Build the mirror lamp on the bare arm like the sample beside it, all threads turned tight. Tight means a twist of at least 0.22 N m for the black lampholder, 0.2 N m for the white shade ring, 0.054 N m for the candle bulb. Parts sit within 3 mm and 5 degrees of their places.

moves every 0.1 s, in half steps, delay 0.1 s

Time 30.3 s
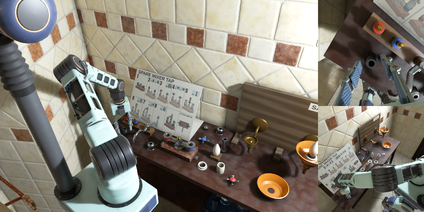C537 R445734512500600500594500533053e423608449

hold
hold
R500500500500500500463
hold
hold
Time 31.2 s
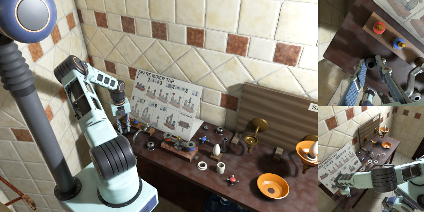C537 R445735512500600500594500533027e423608449

R500480500500498500500
R504458498500496500500
R519434492499492502500
R538418487497486500500
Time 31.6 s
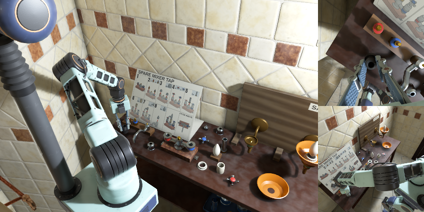C537 R446728512500600501594500535026e423605448

R559420481498482499500
R574430475500482500500
R582442471499482502500
R586450469497482500500
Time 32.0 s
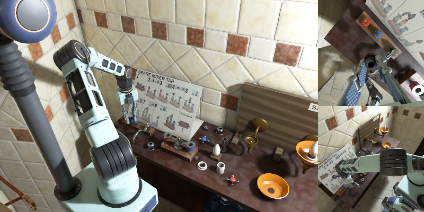C537 R462710507499600501587500549026e433588442

R589456469498482499500
R592460469498482499500
R595462469500482500500
R593466467500482500500
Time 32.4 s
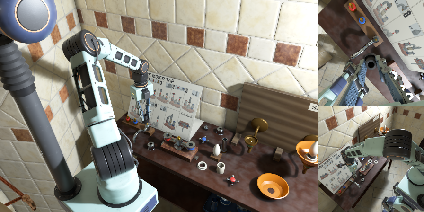C537 R480702501500600500580500559026e441582440

R593470467498482499500
R595472469498482499500e544486497
R598474468500482500500
R596474467500484500500
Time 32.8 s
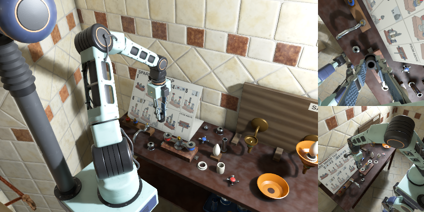C537 R501696494500600500571500570026e453576438

R597476465498482499500
R596480467498482499500
R598482468500482500500
R598482468500482500500e541510510
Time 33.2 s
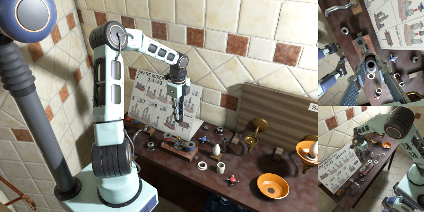C537 R523691486500600500561500579026e465574437

R596484467500482500500e538516513
R596486467498482499500
R600488465500482500500
R599490467501484498500
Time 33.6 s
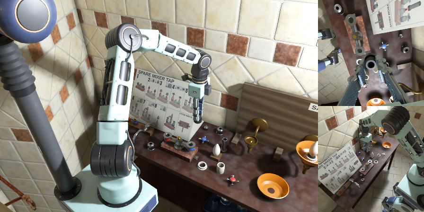C537 R547687478499600500548500588026e480577439

R597492465501484498500
R599492467500482500500
R599496467500482500500
R600500465501482498500
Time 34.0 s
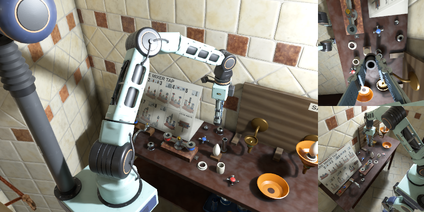C537 R567685472499600500537500593026e491580438

R600502465501482498500
R597506465500482500500
R596516467500482500500
R591526470501482498500
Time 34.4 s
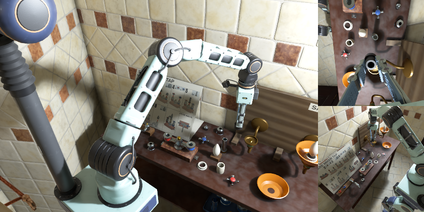C537 R591687463499600500522501598026e512591436

R563532479501486498500
R536532488500492497500
R513518497500496497500
R503504500
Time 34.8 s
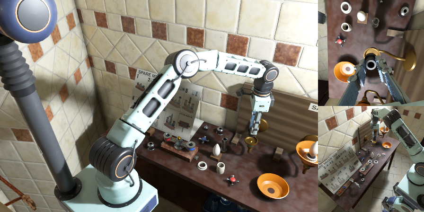C537 R601693460500600500515500599026e520598434

hold
hold
R500512503
R500522503
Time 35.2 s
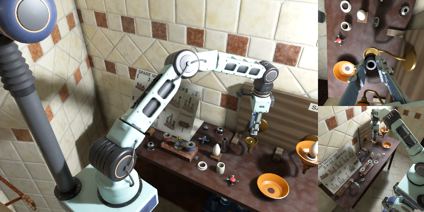C537 R601694460500600500514500599026e521599435

R502528501
R500526500
R498522499
R500516500
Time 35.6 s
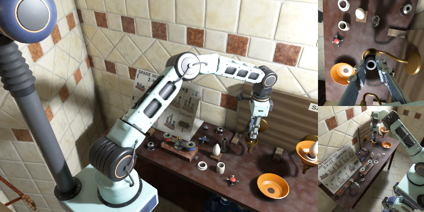C537 R601699460500600500515500599026e522601435

R500512500
R500510500
R500510500
R497510500
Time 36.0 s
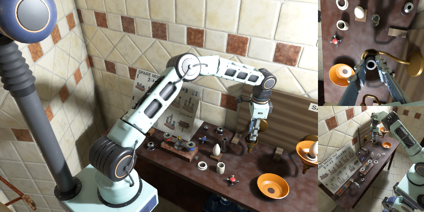C537 R601702460501600500515500599027e522602436

hold
hold
R497504500500544500500
R497506500500588500500
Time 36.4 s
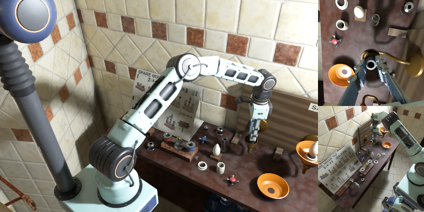C537 R601702460501600500519500598027e522602436

R497506500500602500500
R497506500500602500500
R497506500500604500500
R497504500498604499500
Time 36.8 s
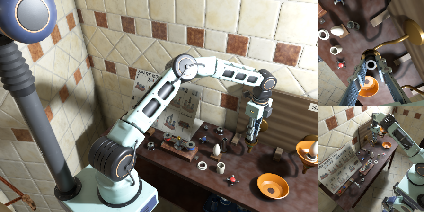C537 R601702460500600500582500557026e520605439

R497504500498604499500
R497504500498602499500
R497504500498604499500
R497504500498604499500
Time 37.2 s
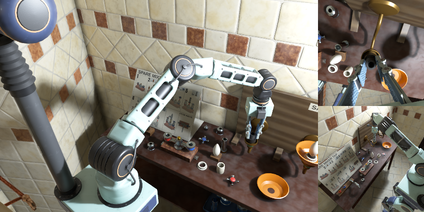C537 R601702460500600500597500474026e519609443

R497504500498606499500
R497504500498606499500
R497504500498606499500
R497504500497604497500
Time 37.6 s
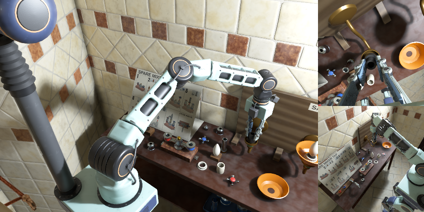C537 R601702460499600501557501418026e518612445

R497504500497604497500
R497504500498604499500
R497504500497606500500
R497504500497604500500
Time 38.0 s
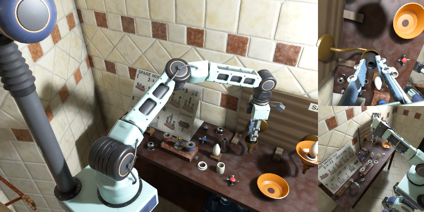C537 R602702460500600501483501402026e516614447

R496504502497604500500
R496504502497602500500
R496504502497604500500
R497504500497604500500
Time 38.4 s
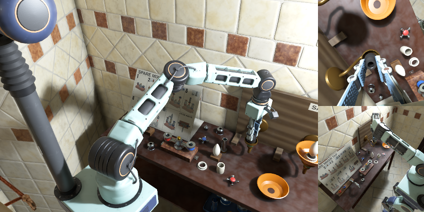C537 R602702460501600501418501443026e515618449

R497504500499604502500
R497504500499604502500
R496502502499606502500
R496502502500604500500
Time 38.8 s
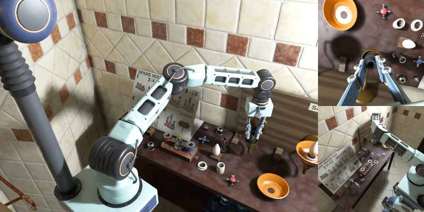C537 R602702460501600500402500518026e514621451

R497500500500604500500
R497498500500602500500
R497498500498602499500
R497496500498596499500
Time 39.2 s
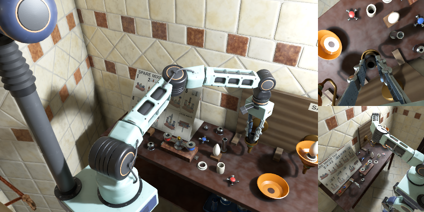C537 R602702460500600500443500582026e514623451

R497496500500560500500
R497496500500522500500
hold
hold
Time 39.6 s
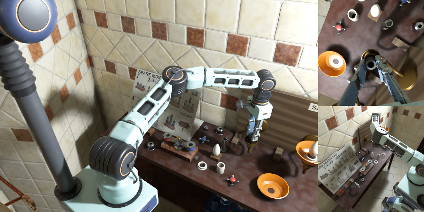C537 R602702460500600501476499597026e514624452

R497496500499500502513
hold
hold
hold
R502500501500492500500
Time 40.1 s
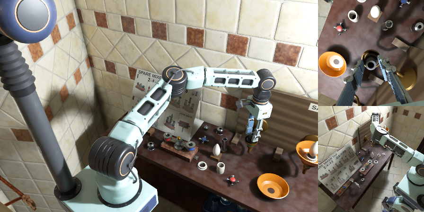C537 R601702460500600500476500597040e514624452

R502498501500454500500
R500498500500414500500e497496500
R500498500500398500500
R500500500500394500500
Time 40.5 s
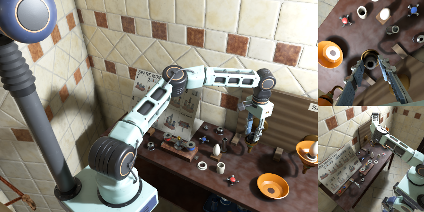C537 R601702460500600500445500584040e514624451

R500500500502392501500
R498500499500394503500
R500500500500394500500
R502500501500392500500
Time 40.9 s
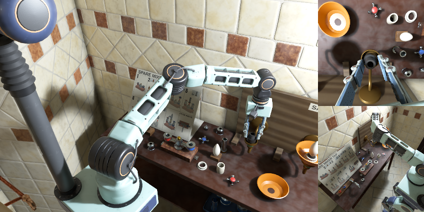C537 R601702460500600500400500508040e514620450

R499500502499392502500
R500500500500392500500
R500500500502392501500e501490496
R498500499500394503500
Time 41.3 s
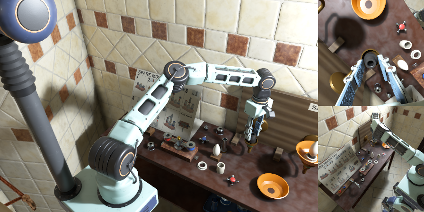C537 R601702460500600500426500433040e515617449

R501500498500394500500
R501500498500394500500
R500500500500392500500
R502500501502394501500
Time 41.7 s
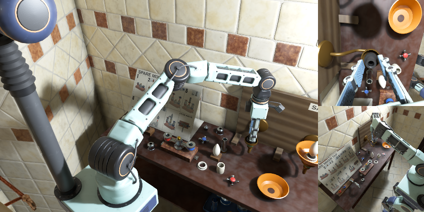C537 R601702460500600500488500401040e516615448

R500500500500394503500
R500500500499394502500
R500500500500394500500
R500500500502392501500
